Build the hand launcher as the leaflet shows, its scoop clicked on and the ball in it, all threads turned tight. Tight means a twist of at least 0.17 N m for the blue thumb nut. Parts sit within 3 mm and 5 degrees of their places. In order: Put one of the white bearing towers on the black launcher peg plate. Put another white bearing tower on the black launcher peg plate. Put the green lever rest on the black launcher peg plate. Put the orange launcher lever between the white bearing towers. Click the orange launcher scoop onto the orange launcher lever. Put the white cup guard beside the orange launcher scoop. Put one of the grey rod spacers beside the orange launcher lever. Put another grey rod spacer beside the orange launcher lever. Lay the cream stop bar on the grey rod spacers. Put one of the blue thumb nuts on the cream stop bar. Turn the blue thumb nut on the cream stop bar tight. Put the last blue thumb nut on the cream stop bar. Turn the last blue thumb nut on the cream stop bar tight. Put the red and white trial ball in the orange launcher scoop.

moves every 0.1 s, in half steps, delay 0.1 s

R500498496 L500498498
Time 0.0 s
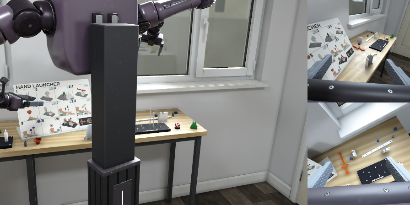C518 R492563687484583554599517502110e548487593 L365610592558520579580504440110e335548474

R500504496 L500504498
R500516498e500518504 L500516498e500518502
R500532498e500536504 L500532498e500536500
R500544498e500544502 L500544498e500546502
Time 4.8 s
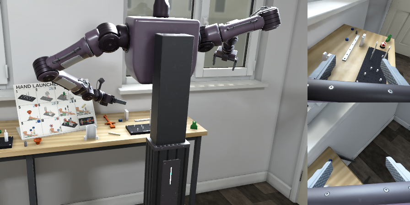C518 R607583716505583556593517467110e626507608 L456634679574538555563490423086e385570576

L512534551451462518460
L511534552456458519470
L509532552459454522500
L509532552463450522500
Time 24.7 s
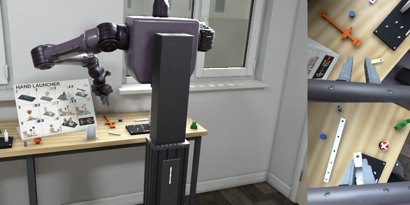C518 R517637705522597508572489431013e564528690 L437635666521593531584500446023e380559585

R492414450483432511500e529428481
R491428452485432510500
R491444459487434511500
R491460465488432513500
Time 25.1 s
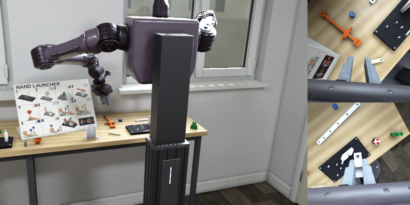C518 R514617694512599504597489478013e572513687 L437635667521593531584500446023e380559585

R492472467490432514500
R493484470493432515500
R492496473495434515500
R493508475497434516500
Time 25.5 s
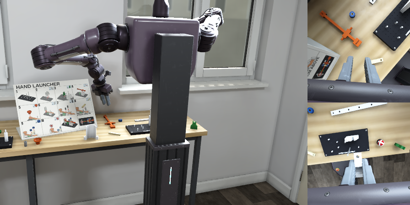C518 R512609685500600499593501537013e581511683 L437635667521593531584500446023e380559585

R494516477500432517500
R495522481502432516500
R496530482502434516500
R494536483504434518500
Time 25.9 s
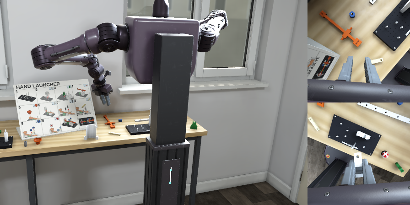C518 R510613681489599495562511578013e586514682 L437635667521593531584500446023e380559585

R494540485508432521500e514520497
R494542485510432520500e523532498
R494542485510436520500e525548497
R495540487511438519500e526552495
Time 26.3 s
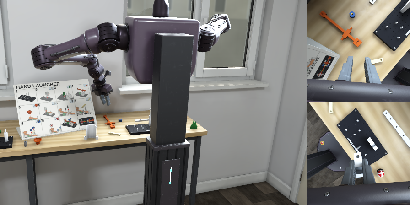C518 R509622677478597491513512598013e590520682 L437635667521593531584500446023e380558585

R496536489511444519500
R498526490510458515500
R499516492508472510500
R500508494504486505500
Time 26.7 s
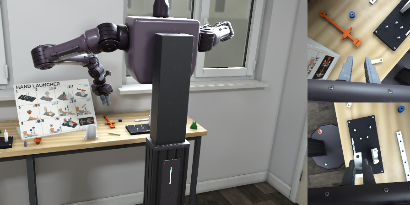C518 R508630675469594488471503596013e595528680 L437635667521593531584500446023e380559585

hold
hold
hold
R499508498
R499516498e497520503
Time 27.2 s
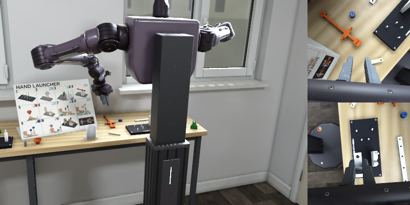C518 R508631675468594488465500594013e595529680 L437635667521593531584500446023e380559585

R502514499e500524500
R502510499e504516500
R501508497
R501508497
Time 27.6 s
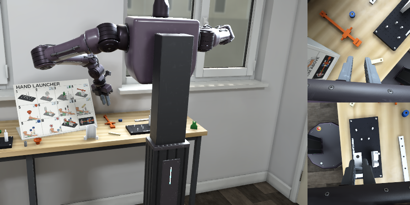C518 R507634675468594488465501594013e595533680 L437635667521593531584500446023e380559585

hold
hold
hold
R501516497
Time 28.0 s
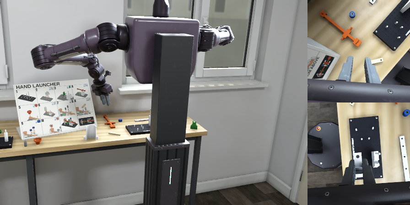C518 R507635675468594488465501594013e595533680 L437635667521593531584500446023e380558585

R501534497
R502546499
R502550499
R501552497
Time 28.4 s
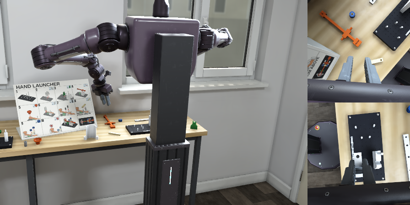C518 R508644675468594487465501594013e593537681 L437635667521593531584500446023e380558585

R501550497
R501548497e489540500
R501544497
R501532497
